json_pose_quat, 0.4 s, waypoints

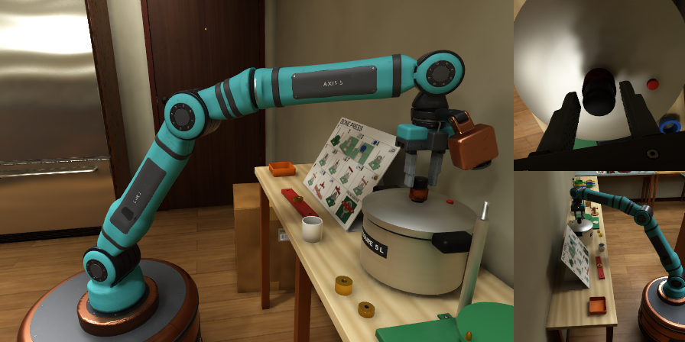R 843 412 220, 0 0 -100, 62 78 0, 42. Camera 1087 -311 464, -69 66 -31, 69 72 -1
{"arm": {"position": [0.843, 0.412, 0.220], "rotation": [0.000, 0.331, 0.944, 0.000], "gripper": 0.042}}

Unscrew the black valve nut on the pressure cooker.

{"arm": {"position": [0.843, 0.413, 0.220], "rotation": [0.000, 0.281, 0.960, 0.000], "gripper": 0.015}}
